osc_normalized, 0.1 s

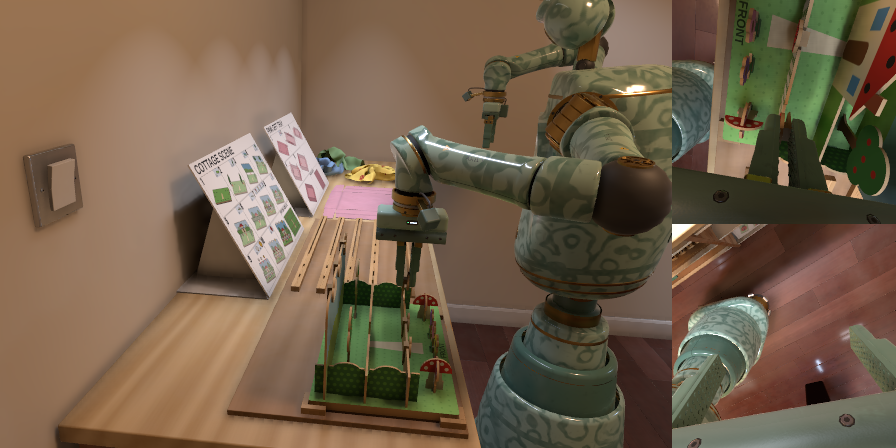R 283 -384 231, -1 0 -100, 0 -100 0, 110. L 311 471 114, 0 0 -100, 96 29 0, 9. Base. Camera 143 1210 461, 35 -88 -32, -92 -39 3

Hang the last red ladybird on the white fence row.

[0.000, 0.000, 0.000, 0.000, 0.000, 0.000, -1.00, -0.002, 0.001, -0.032, 0.000, -0.009, 0.000, 1.00, 0.000, 0.000, 0.000]
